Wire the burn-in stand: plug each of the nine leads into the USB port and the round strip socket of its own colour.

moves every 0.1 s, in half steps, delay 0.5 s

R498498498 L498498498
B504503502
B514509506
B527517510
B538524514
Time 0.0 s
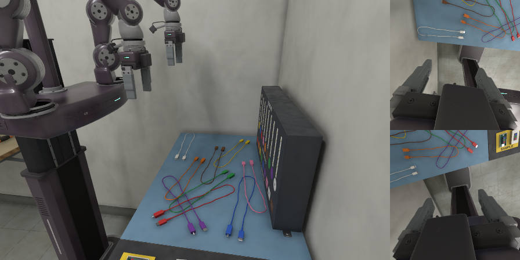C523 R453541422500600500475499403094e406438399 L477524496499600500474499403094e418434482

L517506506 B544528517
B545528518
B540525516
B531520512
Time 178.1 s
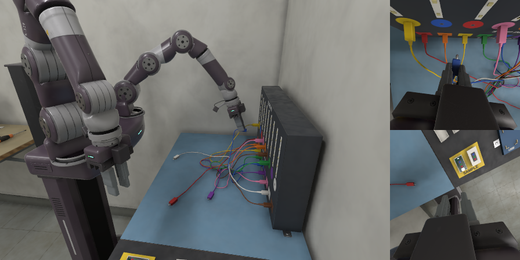C523 R450585358504600498454500411026e414472385 L556603492534593489469500405015e486502492

hold
hold
hold
hold
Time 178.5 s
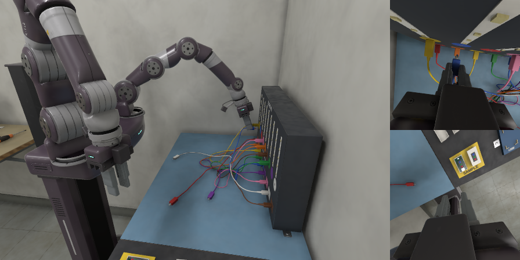C523 R450585358504600498454500411026e414472385 L566604497535593494481500402015e491509493

hold
L498498498
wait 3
L503496496500500502500
L505496493
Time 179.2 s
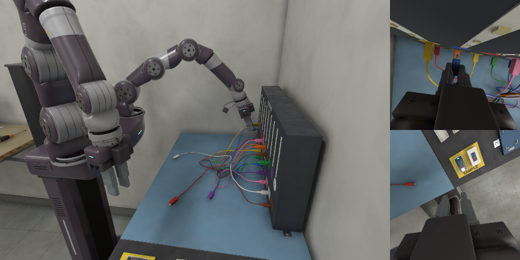C523 R450585358504600498454500411026e414472385 L567605496536593494482500402015e491510493

L507498493
L507498497
L506498499
L508498499
L509498497
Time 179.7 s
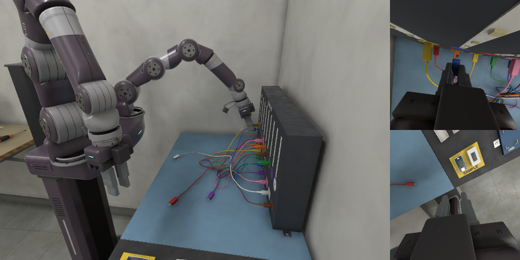C523 R450585358504600498454500411026e414472385 L567605496535593494482500402015e492510493

L509498497
L514496499499500496500
L523494498497500493500
L531494497499500492500
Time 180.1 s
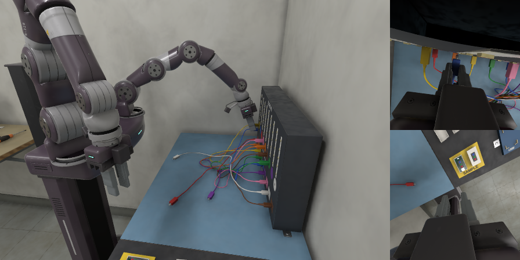C523 R450585358504600498454500411026e414472385 L569605495535594494482500402015e492512492

L535492496500500488500
L531492495
L527492499
L516494499501500494500
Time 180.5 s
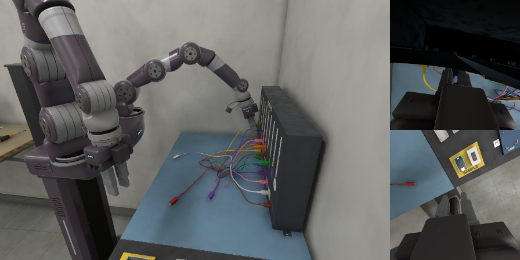C523 R450585358504600498454500411026e414472385 L571605494535594493482500402015e493513492

L506496501500500498500
L502496502500500500500
L498498502
hold
